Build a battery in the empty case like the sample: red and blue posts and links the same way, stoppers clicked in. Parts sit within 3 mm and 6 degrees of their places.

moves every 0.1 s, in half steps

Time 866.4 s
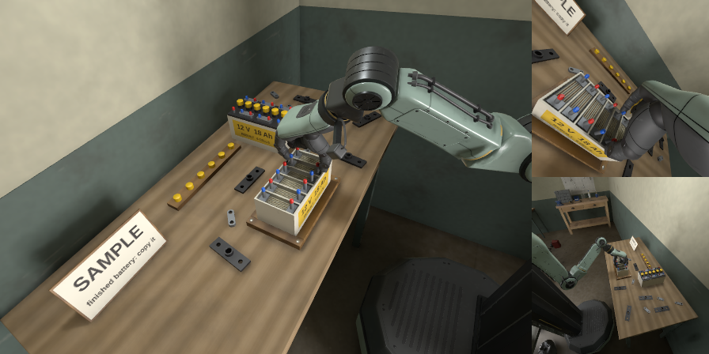C544 R507609374512597519416500554048t520510649i519601650m508553577r486551568e606589348

R500500500t500497500i500502500
Rt500494500i500506500m500500503r500499503
Rt500493500i500508500m500500507r500499506
R500494500t500496500i500505500m500499509r500499507
R500474500m500500507r500499507
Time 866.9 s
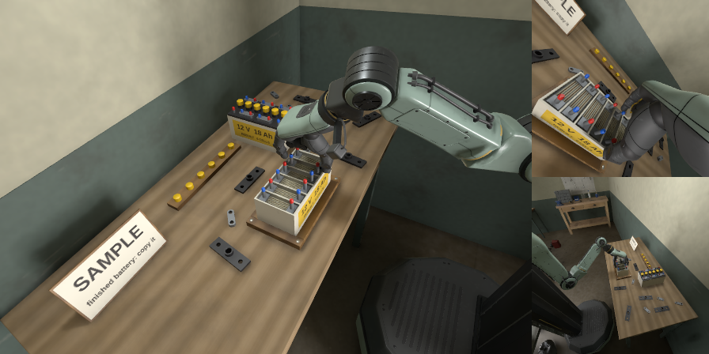C544 R507609374513597519416500554058t520504649i519609650m508552583r486549574e606589348

R500456500m500500505r500499505
R498454500m500500503
R498464500m500500502r500500502
R500480500
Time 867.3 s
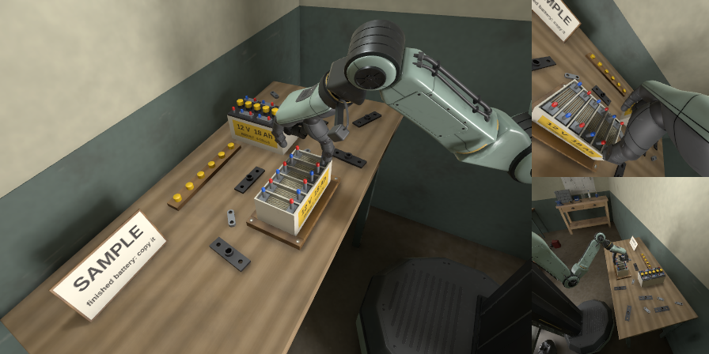C544 R507600374512597519416500554058t519503649i519609650m508552589r486548579e601588348

Rm500500501
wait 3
Rt500497500i500503500
Rt500492500i500509500
Rt500487500i500513499
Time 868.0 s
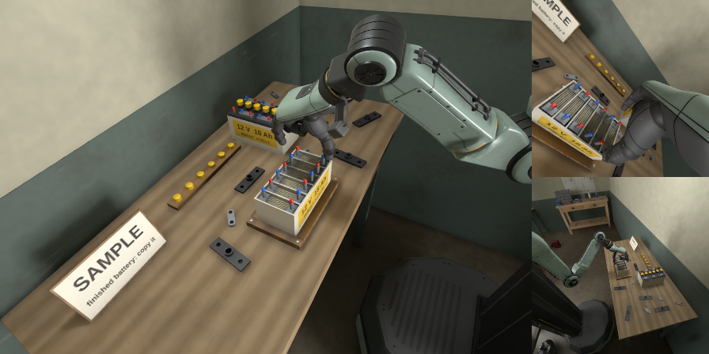C544 R507599374513597519416500554064t519500649i519613650m508552589r486549580e601588348

Rt500487499i500512498
hold
hold
hold
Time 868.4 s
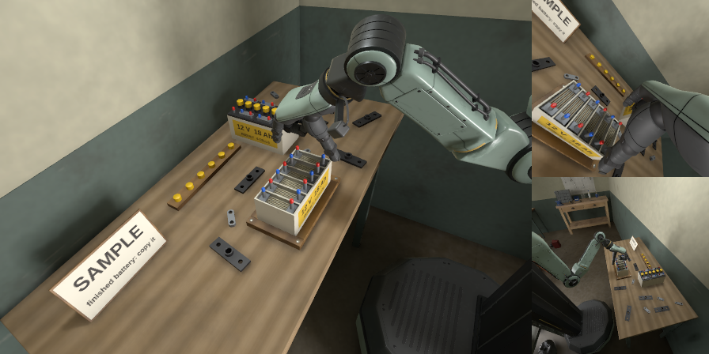C544 R507599374513597519416500554082t520487648i519625648m508552589r486549580e601588348

hold
hold
R488494491498498500500t500508502i500491502
R475488482498496502500t500512502i500488502
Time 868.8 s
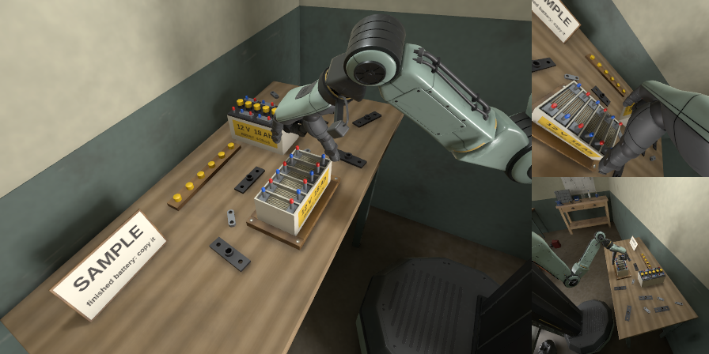C544 R506599373512597519415500553080t519489648i519623649m508552589r486549580e600588348

R461494471495494503500t500513501i500487501
R451506463493492505500t500511500i500489500
R448512458491490504500t500508500i500490500
R450514458490492506500t500509500i500490496
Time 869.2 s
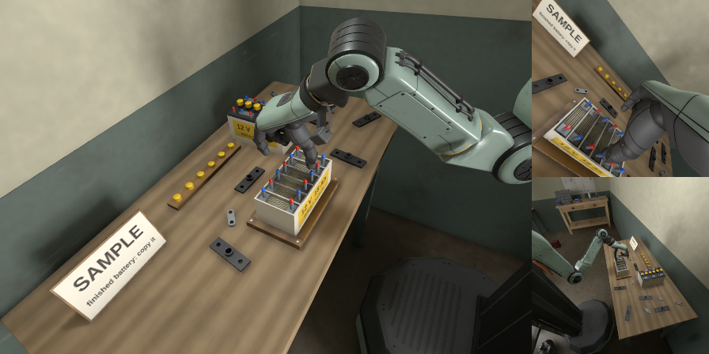C544 R496599366509598515412501548056t519504649i519606650m508552589r486549580e593587347

R450518456490492506500t500508497i500490490
R452520457493492505500t500509491i501490485
R452522457493492505500t501509486i502491485
R454524457491492504500t502509483i502491491
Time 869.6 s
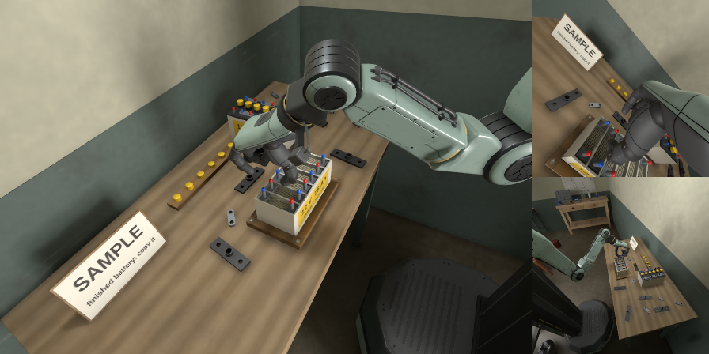C544 R485604356505599510410501543036t520517641i521591634m508552589r486549580e588586346

R457526456491492504500t502509488i502491496
R459526456492492507500t501509494i501491499
R459528456492492507500t501510498
R460532456491494504500
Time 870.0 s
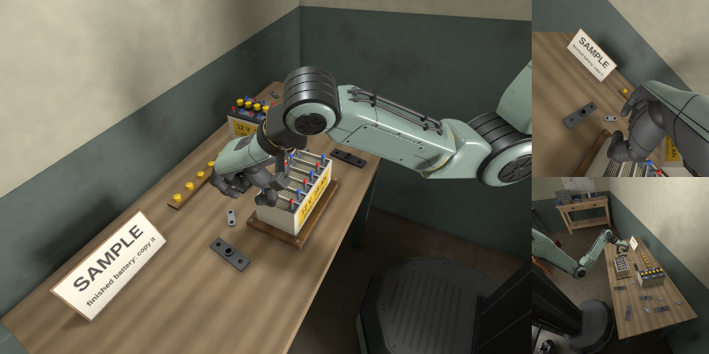C544 R476610346502600504407500538018t522529629i523580630m508552589r486549580e583585345

R461534454491494504500t500505500
R463536455493492505500t500501500i500499500
R468544460493494503500t500501500
R473546465493496503500t500499499i500497499
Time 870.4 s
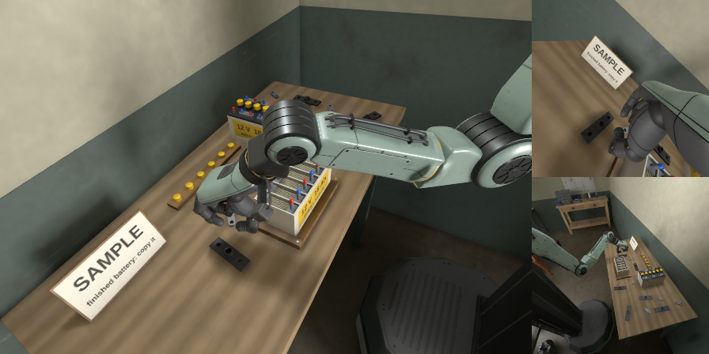C544 R467618336501600499406501533013t522533629i523579630m508552589r486549580e579583343

R480540477495496503500t500504498i501494498m500500497r500500497
R490534490t500501500i500499500m500501500r500499500
R498520498i500502501m500500501r500500501
hold
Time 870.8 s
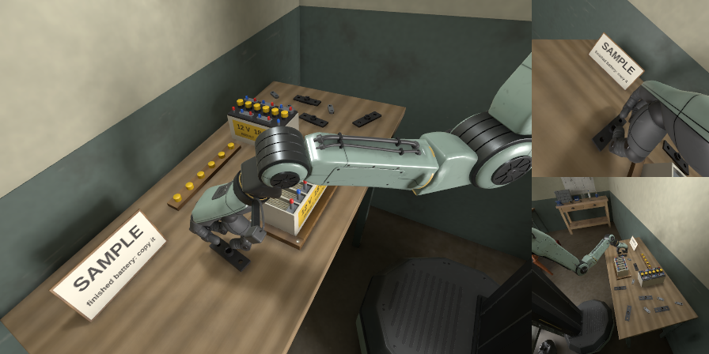C544 R464625332500600497405501531011t522535628i524577630m508553589r486548579e578583342

hold
hold
R500500500
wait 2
R500508502
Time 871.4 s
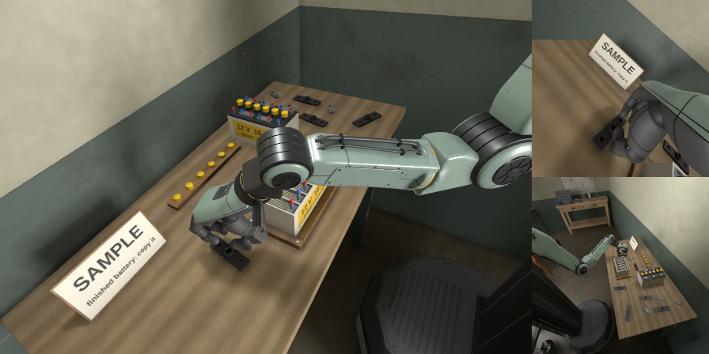C544 R465625332499600497405500532012t522534628i524578631m508552590r486549580e579583342

R500518502
R498524502
R498524502500500502500
R500522500
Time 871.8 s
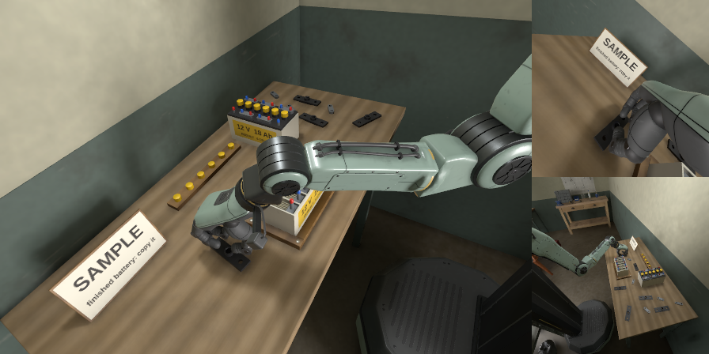C544 R464630333499600497405500531012t522534628i524578631m508552590r486549580e579583343

R502516500
hold
hold
hold
Rt500503500i500497500
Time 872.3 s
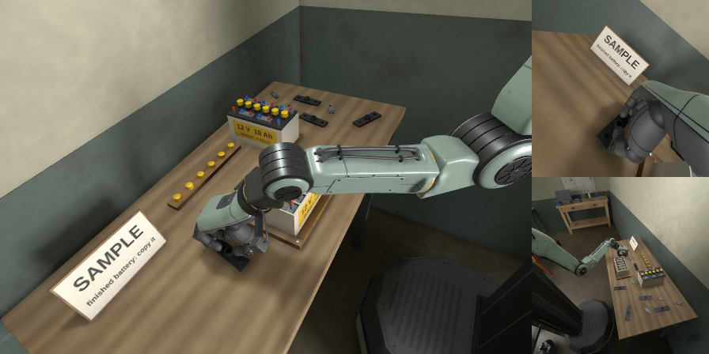C544 R464632333499600497405500532012t522534628i524578631m508552590r486549580e580583343

Rt500505500i500495500
Ri500495500
Ri501495500
Ri501495500
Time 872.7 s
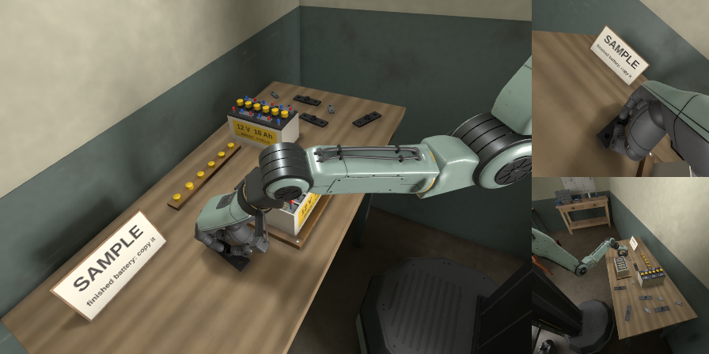C544 R464632333499600497405500531004t522539629i524573631m508552590r486549580e580583343

Rt500501500i501495500
Rt500498499i500499499
Rt500501498i500498498m500500498r500500498
Rt501504498i501497498m500500496r500500496
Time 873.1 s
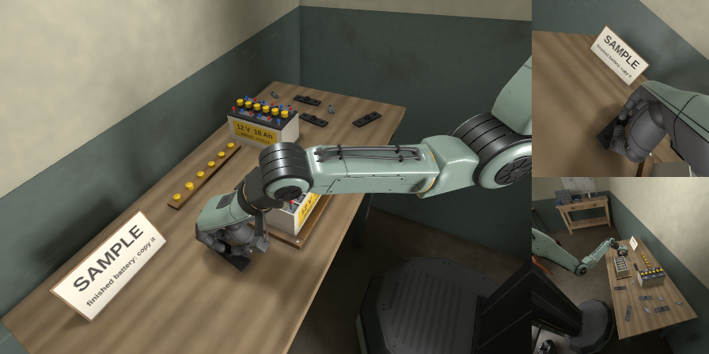C544 R464632333499600497405500531004t522538628i524570630m508552589r486549580e580583343

Ri501496498
R500488500t501505499i501495498m500500496r500500496
R500468500t500503499i500496499m500500496r500500497
R510442508i500497499m500500496r500500497
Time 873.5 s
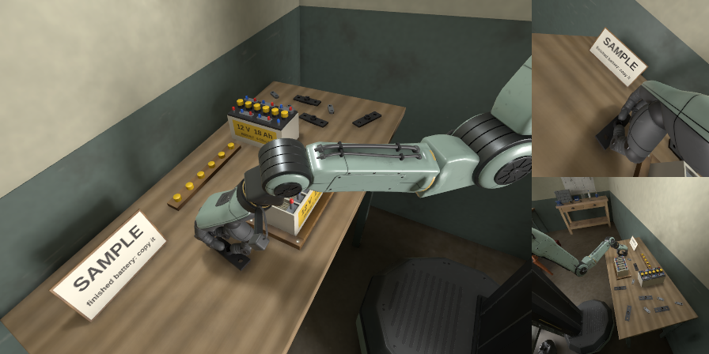C544 R464629333499600497405500531004t523538629i525570630m508552584r486549574e580583343

R530416521500498500500m500500497r500501497
R553406536500494500500m500501498
R573408549498492498500m500501498r500501498
R584424557500490498500t500504498i500496498m500501498r500501498
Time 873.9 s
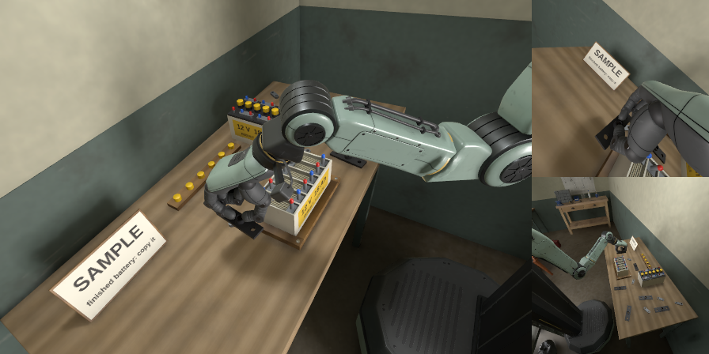C544 R475610340498600496404499528004t522538629i524570631m508553580r486550571e586585345

R586446556500490498500t500505498i501495498m500500497r500501498
R572472545500492498500m500500497r500501498
R549498527500494498500t500506498i501494497r500501498
R526510514
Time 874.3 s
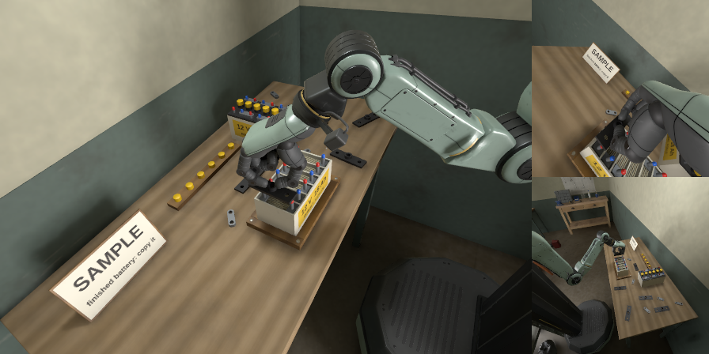C544 R489602349498600496403499523004t522538629i525570631m508553577r486551569e597588348

R509508504m500501499
R500502502500500498500t501504498i501496498
R500500500m500500502r500499501
Rm500499503r500499502
